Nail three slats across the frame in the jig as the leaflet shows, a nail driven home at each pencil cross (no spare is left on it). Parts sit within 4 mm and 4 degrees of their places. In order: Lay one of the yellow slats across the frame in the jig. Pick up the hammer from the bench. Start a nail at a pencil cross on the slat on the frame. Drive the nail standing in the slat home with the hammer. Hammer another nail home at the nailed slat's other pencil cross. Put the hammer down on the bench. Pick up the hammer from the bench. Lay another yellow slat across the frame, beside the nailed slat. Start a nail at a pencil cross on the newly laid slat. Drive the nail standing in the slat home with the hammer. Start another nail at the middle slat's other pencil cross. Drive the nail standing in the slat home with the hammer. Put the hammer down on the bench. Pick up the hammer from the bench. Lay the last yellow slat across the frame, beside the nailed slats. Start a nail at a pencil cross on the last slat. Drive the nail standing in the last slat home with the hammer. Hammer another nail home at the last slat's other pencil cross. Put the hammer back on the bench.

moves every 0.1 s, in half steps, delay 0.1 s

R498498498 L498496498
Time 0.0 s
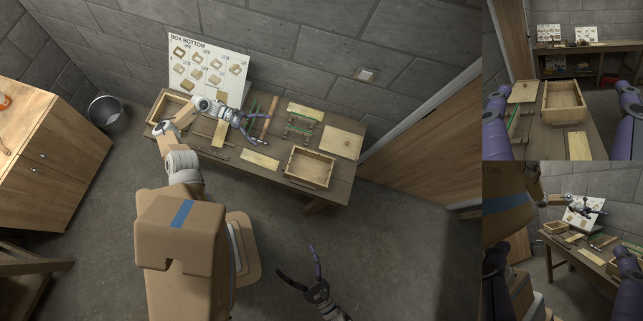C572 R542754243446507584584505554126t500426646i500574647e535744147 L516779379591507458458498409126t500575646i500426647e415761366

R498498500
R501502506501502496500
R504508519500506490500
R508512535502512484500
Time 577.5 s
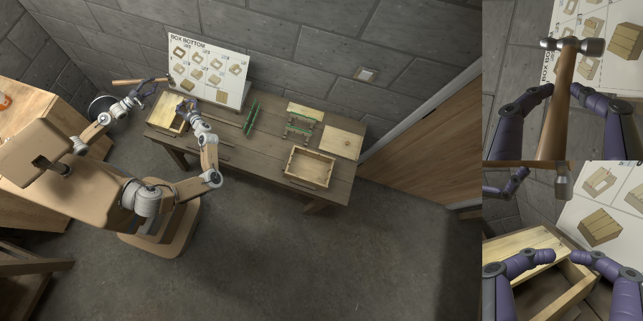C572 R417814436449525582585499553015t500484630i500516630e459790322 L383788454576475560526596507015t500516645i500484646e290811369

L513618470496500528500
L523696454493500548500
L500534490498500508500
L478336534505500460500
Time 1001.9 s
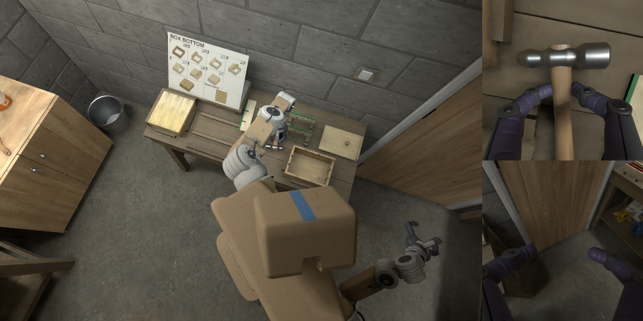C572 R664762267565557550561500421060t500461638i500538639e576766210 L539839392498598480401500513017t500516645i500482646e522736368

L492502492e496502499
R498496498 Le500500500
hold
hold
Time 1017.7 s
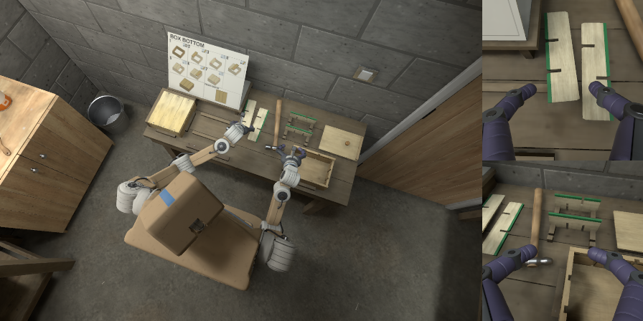C572 R554807369517557580598500479060t500461638i500538639e524810269 L496826409518579559596500471066t500541646i500459647e428789339

L498498500e494490515
L503524515500496500500e512482511
L506556534498490500500e538468505
L507552532498490500500e541468501
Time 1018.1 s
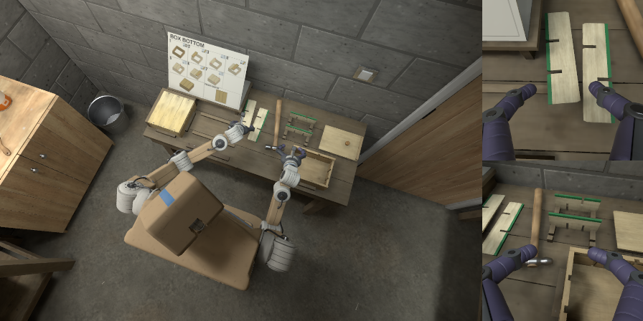C572 R554807369517557580598500479060t500461638i500538639e525810269 L496829410517578559596500472066t500541646i500459647e427787342

L502528517
L500518508
L500514508
L500514508
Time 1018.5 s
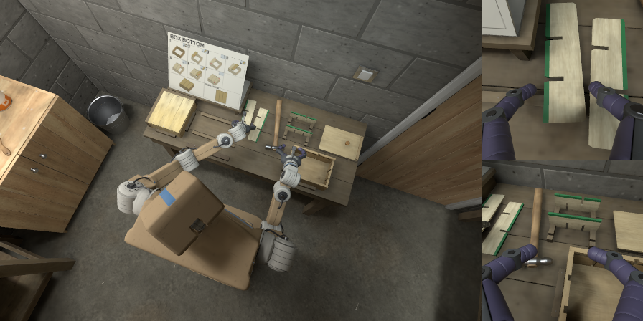C572 R554807369517557580598500479060t500461638i500538639e525810269 L498837416515579559597500476066t500541646i500459647e433782342

L500512508
L500506502
hold
hold
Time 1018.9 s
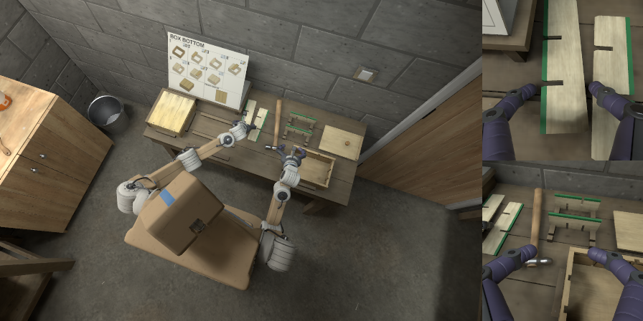C572 R554807369517557580598500479060t500461638i500538639e525810269 L498841417515579559597500476066t500541646i500459647e436779342

hold
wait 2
L495496497
hold
hold
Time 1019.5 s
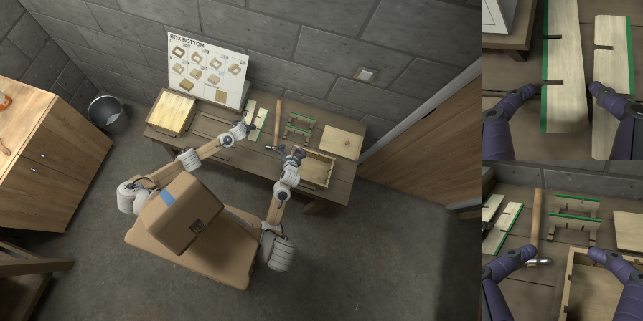C572 R554807369517557580598500479060t500461638i500538639e525810269 L498841417515579559597500476066t500541646i500459647e436780342

hold
Lt500490500i500509500
Lt500497500i500504499
Lt500498500i500502500
Lt500495500i500505500
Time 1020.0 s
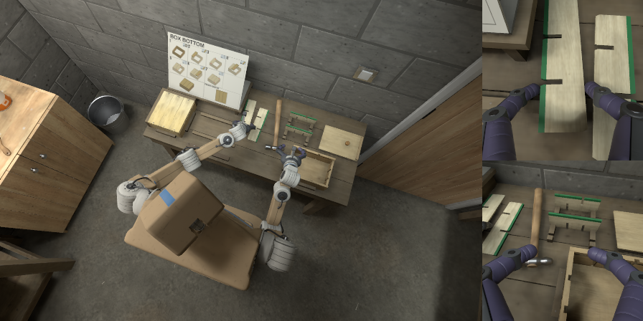C572 R554807369517557580598500479060t500461638i500538639e525810269 L498841417515579559597500476056t500536646i500464647e436780342

Lt500495500
Lt500495500
Lt500498499i500504499
Lt500494499i500510498
Lt500490498i500517496
Lt500489498i500517496
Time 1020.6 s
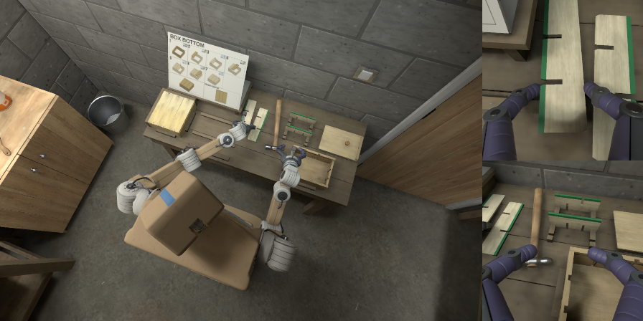C572 R554807369517557580598500479060t500461638i500538639e525810269 L498841417515579559597500476051t500534646i500466647e436780342

Lt500488497i500517496
Lt500487497
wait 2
L495488493t500486497i500520495
L495480487t500484496i500523494
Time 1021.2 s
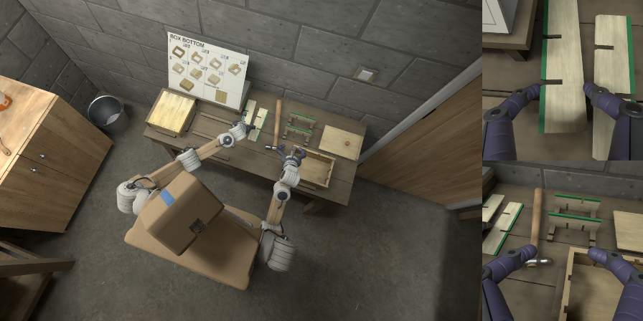C572 R554807369517557580598500479060t500461638i500538639e525810269 L498841417515579559597500476049t500533646i500467646e436780342

L496478483t500483496
L495480485i500524494
L496486489
hold
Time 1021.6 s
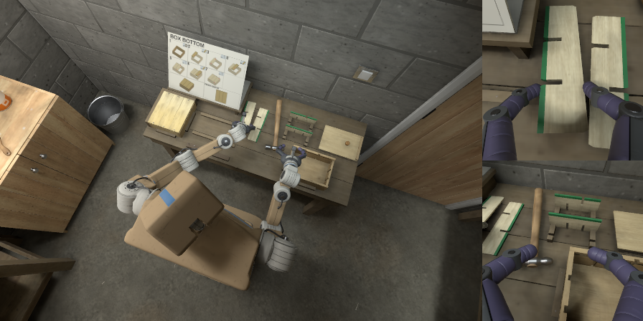C572 R554807369517557580598500479060t500461638i500538639e525810269 L497837415515579559597500476049t500533646i500467646e432784342

hold
hold
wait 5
L495496478502498500500
L491496459
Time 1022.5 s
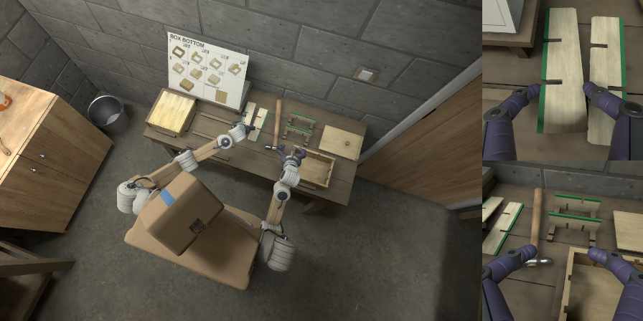C572 R554807369517557580598500479060t500461638i500538639e525810269 L498837414515579559597500476049t500533646i500467646e432784342

L489498450500498500500
L489500448
L489500448500498500500
L493498451500496500500
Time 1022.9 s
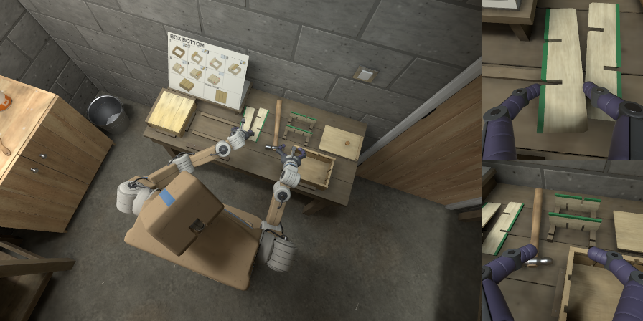C572 R554807369517557580598500479060t500461638i500538639e525810269 L496837405514579560597500477049t500533646i500467646e427790339

L493500451500496500500
L493500449500494500500
L493500449500494500500
L493498451500494502500
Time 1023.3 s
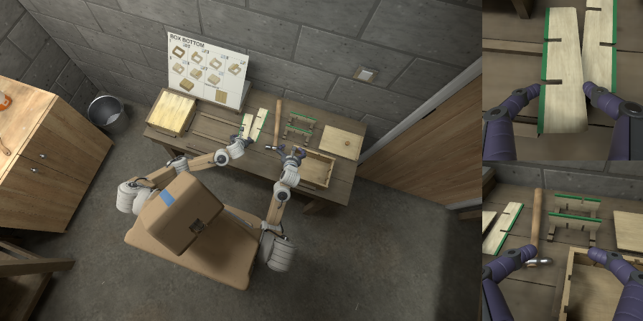C572 R554807369517557580598500479060t500461638i500538639e525810269 L495837394513579561598499480049t500533646i500467646e423794337

L495498452500494502500
L495498452500494500500
L495498450500492500500
L495498452
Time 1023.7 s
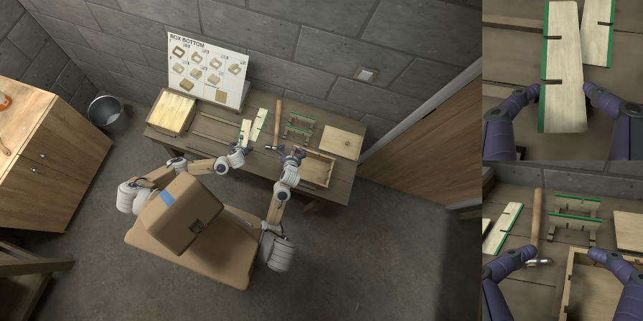C572 R554807369517557580598500479060t500461638i500538639e525810269 L494837383510578561599500485049t500533646i500467646e422794337

L495500450
L493502449
L495502450498504500500
L497502452498508500500
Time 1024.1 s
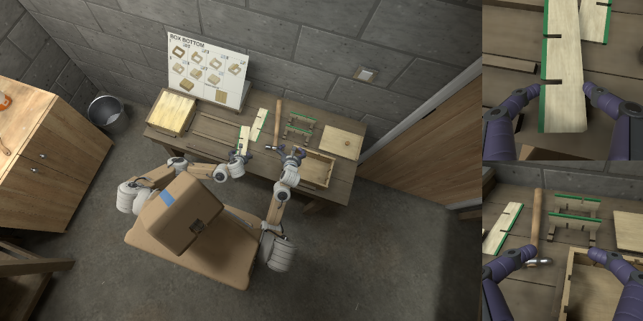C572 R554807369517557580598500479060t500461638i500538639e525810269 L493838371508578562599500487049t500533646i500467646e421794338

L497504450500510500500
L495504452500510502500
L494504455500508502500
L493504459500510500500
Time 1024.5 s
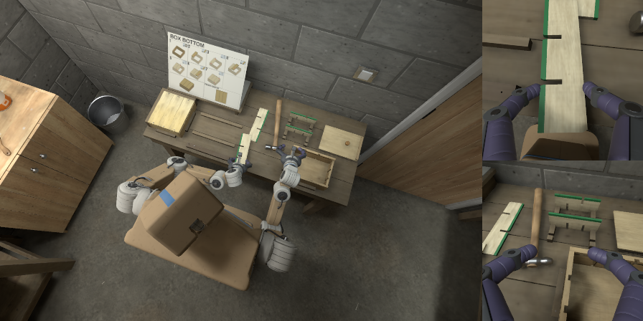C572 R554807369517557580598500479060t500461638i500538639e525810269 L492839362512579561598500480049t500533646i500467646e420795338

L492506461500510500500
L492506463498510500500
L492506465498510500500
L490506465500510500500
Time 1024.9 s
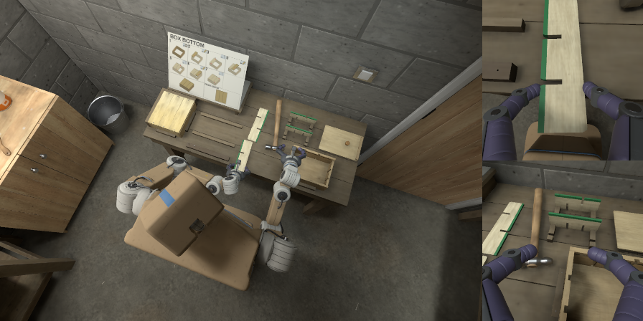C572 R554807369517557580598500479060t500461638i500538639e525810269 L491841354516579560596500473049t500533646i500467646e418795339

L490506465500510500500
L491506467500510500500
L494502480
L497498493
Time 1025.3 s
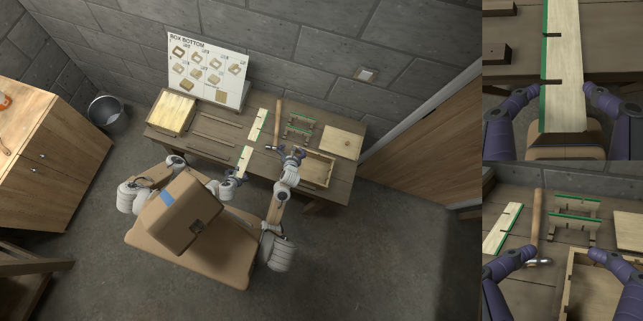C572 R554807369517557580598500479060t500461638i500538639e525810269 L489843347521578558594500466049t500533646i500467646e417795340

hold
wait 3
L500498498
hold
hold
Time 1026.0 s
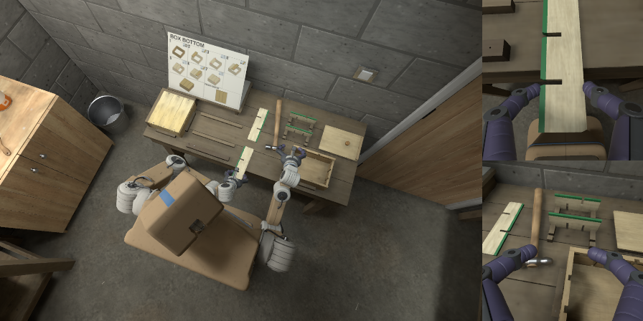C572 R554807369517557580598500479060t500461638i500538639e525810269 L489843346521579558594500465049t500533646i500467646e417795339

hold
L498502500
L498504500
L498504498
L498500498
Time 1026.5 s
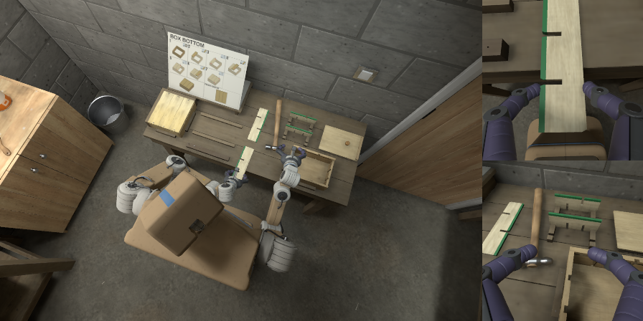C572 R554807369517557580598500479060t500461638i500538639e525810269 L489844346521579558594500465049t500533646i500467646e417795339

hold
hold
Lt500492499i500512498
Lt500499500i500501500
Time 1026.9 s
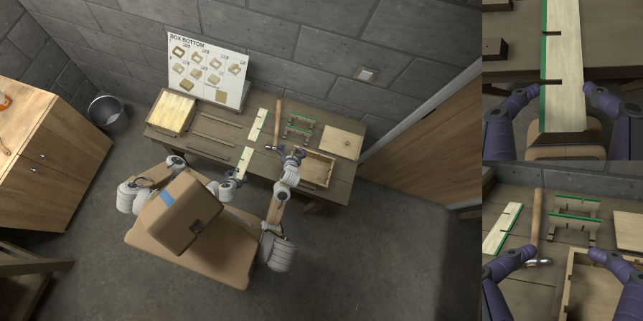C572 R554807369517557580598500479060t500461638i500538639e525810269 L489844346521579558594500465049t500533646i500467646e417795339

Lt500502500i500498500
Lt500504500i500496500
Lt500506500i500495500
hold
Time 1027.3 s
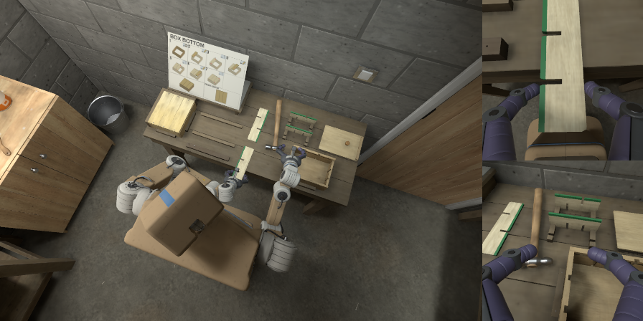C572 R554807369517557580598500479060t500461638i500538639e525810269 L489844346521579558594500465055t500536646i500464647e417795339

Li500498500
hold
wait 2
L494480490
L489460485
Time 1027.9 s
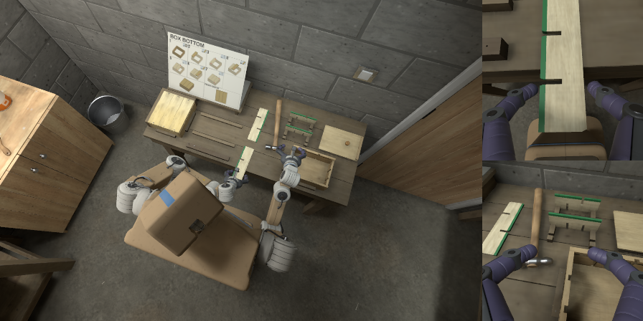C572 R554807369517557580598500479060t500461638i500538639e525810269 L489844346521579558594500465062t500540646i500461647e417795339

L478450487e502476525
L464448494e492472533
L444448504
L434450511
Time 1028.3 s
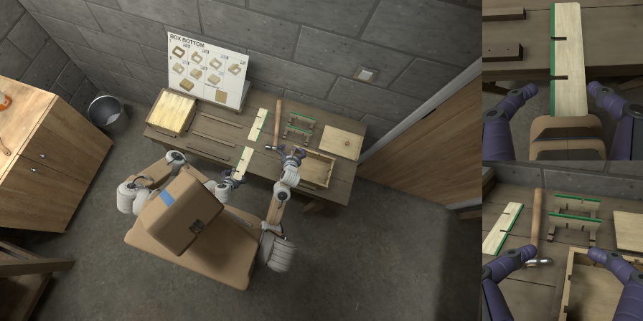C572 R554807369517557580598500479060t500461638i500538639e525810269 L485835344522578558594500465062t500540646i500461647e417790345

L453466510
hold
hold
L500498498
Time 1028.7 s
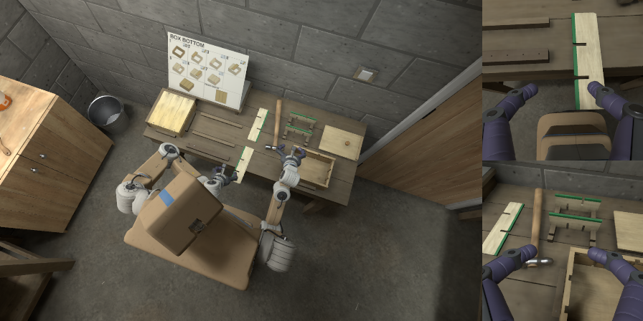C572 R554807369517557580598500479060t500461638i500538639e525810269 L476828346522579558594500465062t500540646i500461647e411786350

hold
L503498495498502498500
L513498487495504495500
L528496478491506488500e494522482
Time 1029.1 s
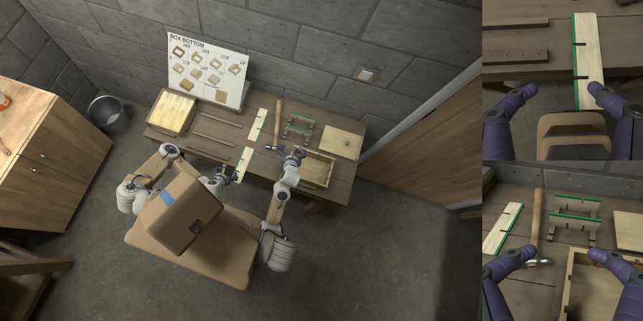C572 R554807369517557580598500479060t500461638i500538639e525810269 L476828345522579557594499465062t500540646i500461647e411786350

L544494467486508480500e488534471
L555490459483510474500e486542462
L564484455481512465500e482548453
L570478454479510458500e478554442
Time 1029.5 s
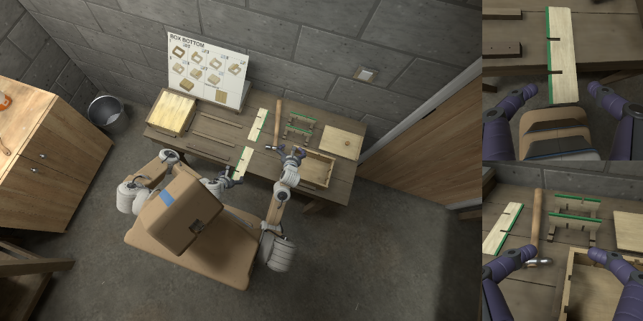C572 R554807369517557580598500479060t500461638i500538639e524810269 L488827337539580546589479460062t500540646i500461647e409795342

L569470460478508454500e475556429
L564462472476506451500e469556419
L555458486477500448500e464552406
L538460503480494446500e461546401
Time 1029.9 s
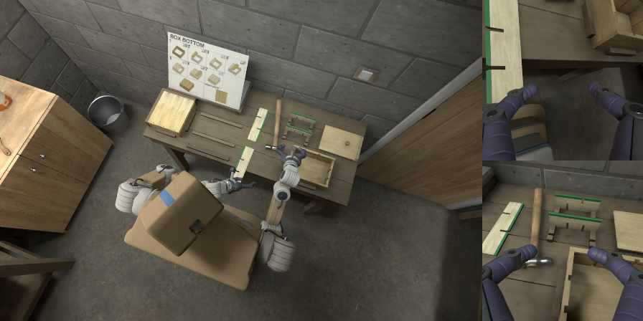C572 R554807369517557580598500479060t500461638i500538639e525810269 L502821330563571532577449462062t500540646i500461647e405804330

L518466519483490447500e457540394
L496478534486484452500e452530386
L474490541490480455500e451516382
L451504542494478462500e451506382
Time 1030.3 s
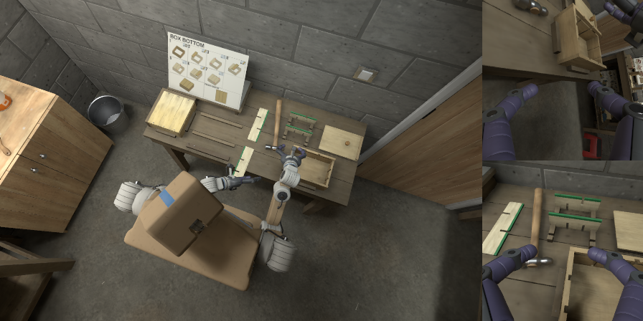C572 R554807369517557580598500479060t500461638i500538639e525810269 L507814334583548529555420476062t500540646i500461647e397813307

L431518540497476467500e451496382
L417526532498476473500e456484389
L409532522501476480500e458474396
L408532510504480484500e466468408
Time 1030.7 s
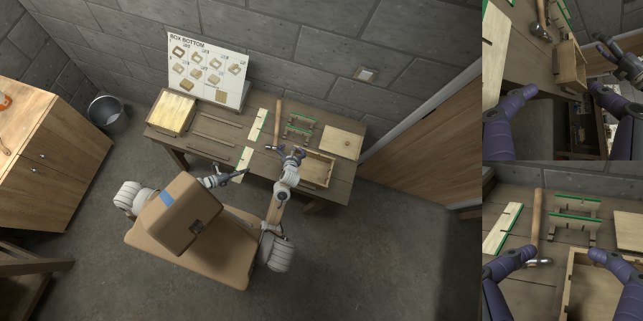C572 R554807369517557580598500479060t500461638i500538639e524810269 L494817343587528542536408486062t500540646i500461647e387812282

L409530502503482488500e469466419
L415524493502484492500e474466433
L427518489503488497500e478468444
L439516488503490497500e484472455
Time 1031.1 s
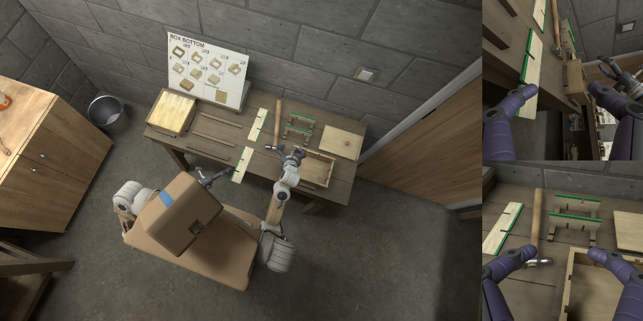C572 R554807369517557580598500479060t500461638i500538639e524810269 L474824344582520553530405489062t500540646i500461647e379805265

L455510490502494498500e489478469
L471504491502496498500e494486480
L489500495
hold
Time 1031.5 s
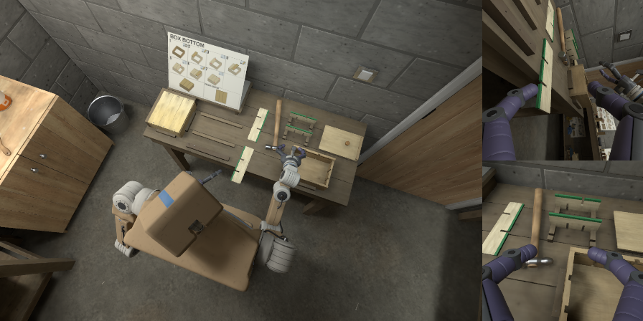C572 R554807369517557580598500479060t500461638i500538639e524810269 L463826342580518558529405489062t500540646i500461647e376800257

hold
hold
L512526492494500488500t500498500i500502500
L525556487489500475500t500488500i500512500
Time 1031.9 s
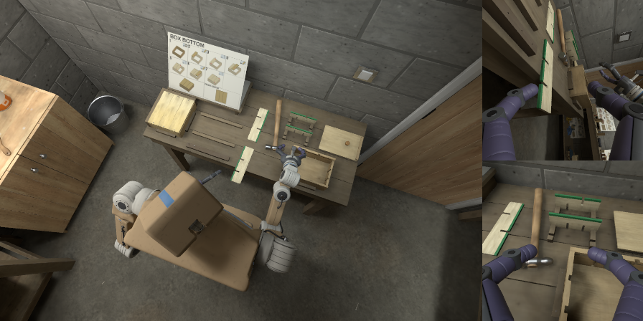C572 R554807369517557580598500479060t500461638i500538639e524810269 L464829341580516558525404491062t500540646i500461647e377800258

L530568486489500469500
L529564488489500469500t500488500i500512500
L534552494491500475500t500496499i500506499
L536536502493500484500t500487496i500520494
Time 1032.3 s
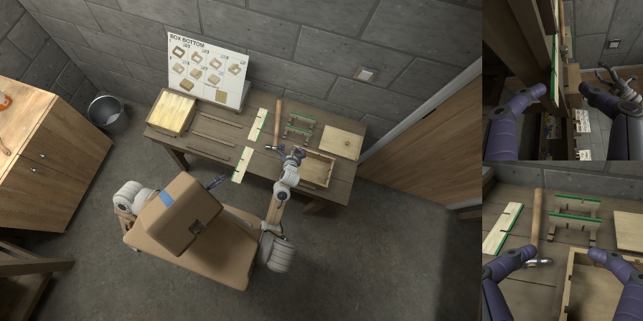C572 R554807369517557580598500479060t500461638i500538639e525810269 L471842339582502557503400498036t500526646i500473647e384806265

L537518508t500495499i500508498
L534504514t500487496i500518494
L521498509t500505502i500492503
L506498501
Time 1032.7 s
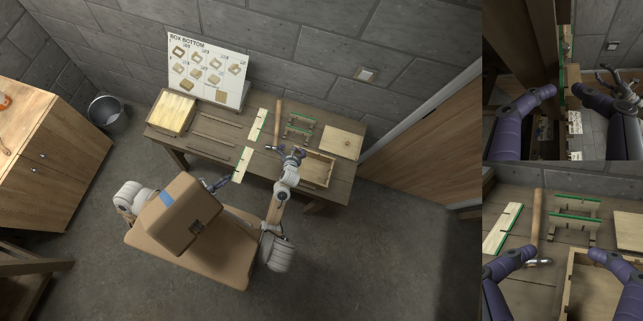C572 R554807369517557580598500479060t500461638i500538639e525810269 L478845342582500557500400500013t500517643i500487642e389808269

Lt500508503
hold
L500498500
L509498506500502500500
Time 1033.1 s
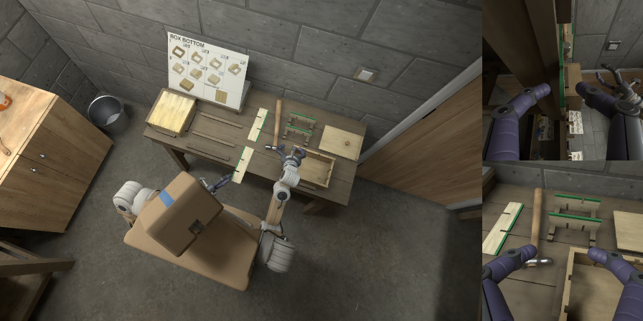C572 R554807369517557580598500479060t500461638i500538639e525810269 L478845342582500557501400500031t500524646i500476646e390809269

L516498510
L520498513
L522498513500502500500
L522498513
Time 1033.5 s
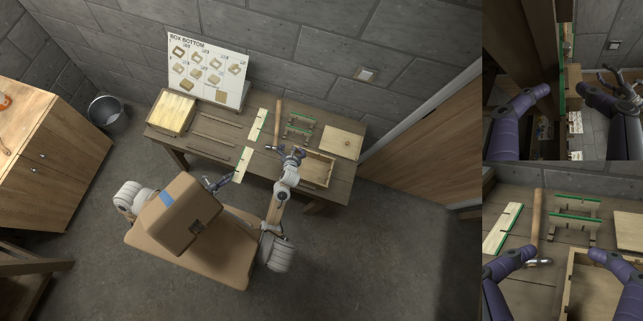C572 R554807369517557580598500479060t500461638i500538639e524810269 L482845344583500556500400500032t500525646i500476646e392810271

L520498513
L511498507
hold
hold
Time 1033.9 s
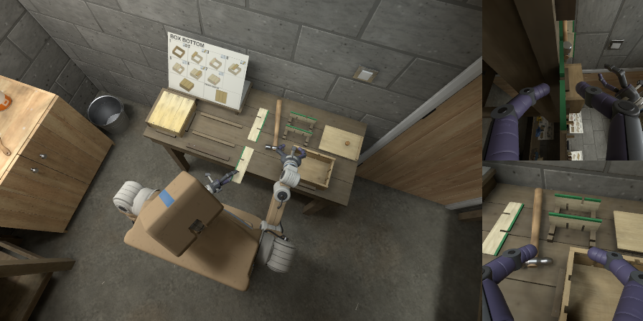C572 R554807369517557580598500479060t500461638i500538639e525810269 L485845347583500556500400500032t500525646i500476646e395811274

Lt500495500i500505500
hold
Lt500495500
Lt500495500i500505500
Lt500495500i500504500
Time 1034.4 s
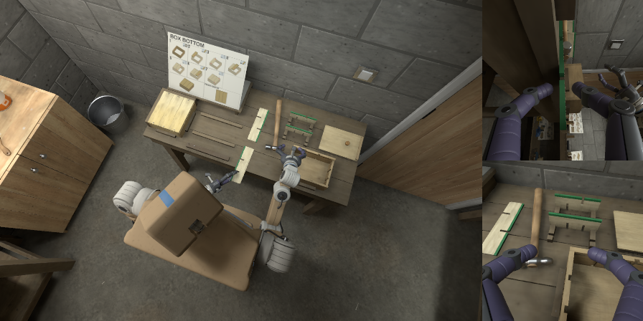C572 R554807369517557580598500479060t500461638i500538639e525810269 L485845347583500556500400500021t500519646i500481646e395811274

Lt500495500i500504500
Lt500495500i500505500
Lt500495500
Lt500495500i500505500
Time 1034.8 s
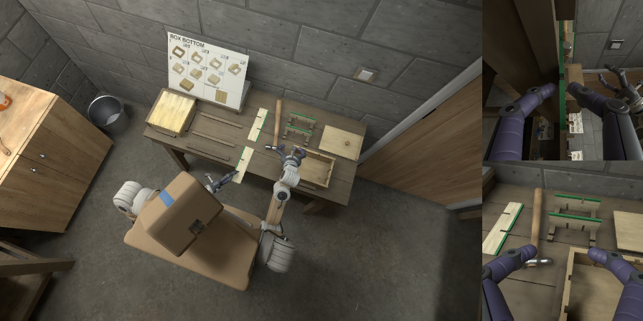C572 R554807369517557580598500479060t500461638i500538639e524810269 L485845347583500556500400500011t500513646i500486646e395811274

Lt500495500i500505500
Lt500495500i500505500
Lt500499500i500505500
Lt500490495i500515493
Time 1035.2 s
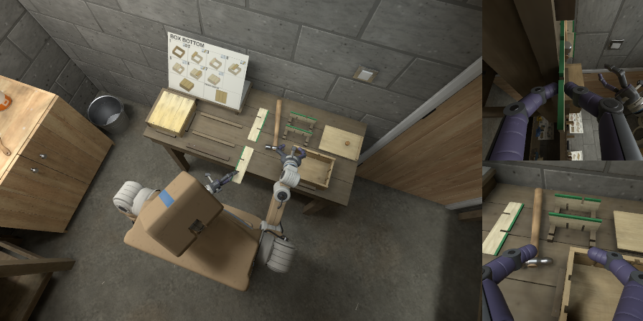C572 R554807369517557580598500479060t500461638i500538639e524810269 L485845347583500556500400500003t500509647i500489647e395811274

Lt500480489i500529483
Lt500472482i500537473
hold
Lt500473483i500537474
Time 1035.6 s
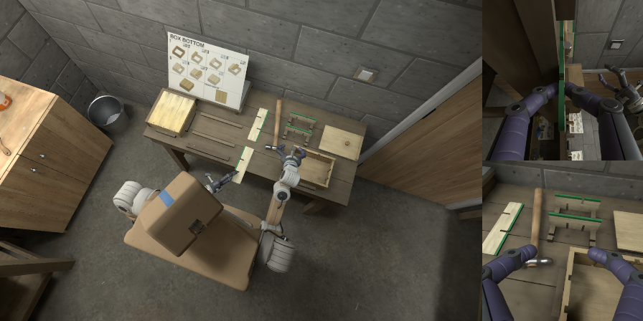C572 R554807369517557580598500479060t500461638i500538639e524810269 L485845347583500556500400500000t500507645i500492646e395811274

hold
hold
Le492502508
Le480504516
Le475504521
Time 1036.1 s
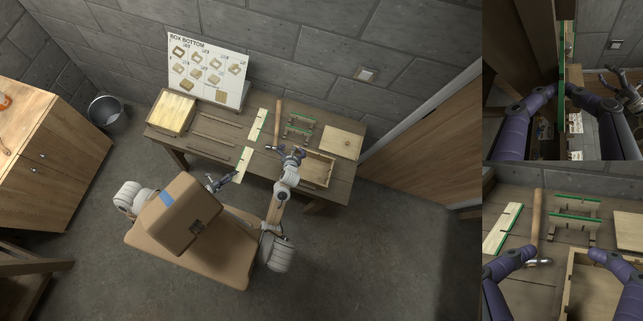C572 R554807369517557580598500479060t500461638i500538639e524810269 L485845347583501556501400500000t500507645i500491646e394811275

Le474504523
L498492500504500511500
L494484501511498525500
L492480500513498532500
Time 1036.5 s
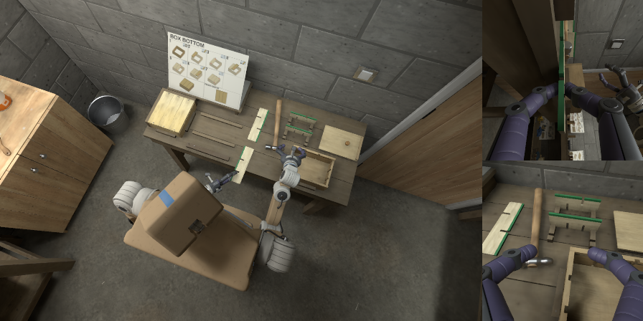C572 R554807369517557580598500479060t500461638i500538639e524810269 L485845347583502556504400499000t500507645i500491646e389811278

L492480500513498534500
L492478500513498534500
L489478502513498534500
L489482502513500532500
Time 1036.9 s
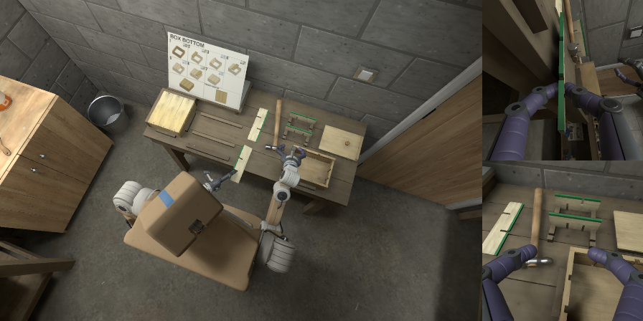C572 R554807369517557580598500479060t500461638i500538639e524810269 L483841347580518558528405490000t500507645i500491646e386810274

L491482502513500532500
L491484504513500534500
L490486506511500533500
L492486508513500534500
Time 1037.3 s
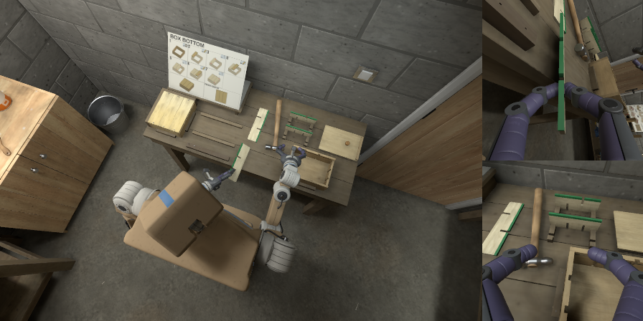C572 R554807369517557580598500479060t500461638i500538639e524810269 L481838348574531560551416481000t500507645i500491646e386809271

L491486510513498534500
L494486519513498532500
L498488526513500532500
L499488531513500534500
